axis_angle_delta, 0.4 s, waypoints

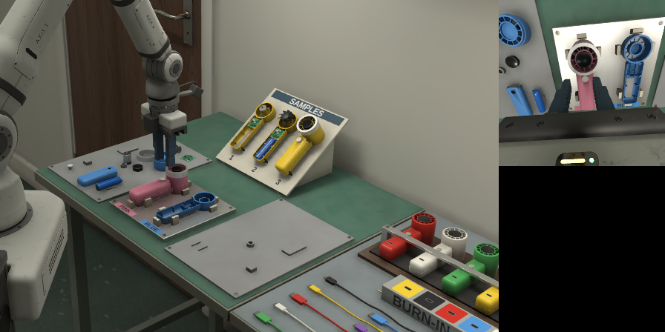R 467 -284 97, 0 0 -100, -75 -66 0, 32. Base. Camera -1230 -451 942, 89 -1 -45, 0 -100 2

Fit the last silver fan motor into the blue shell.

position: 13.2 9.1 -2.3; rotation: 0.67 -0.73 0.12 0.2
base: 0.0 0.0 0.0
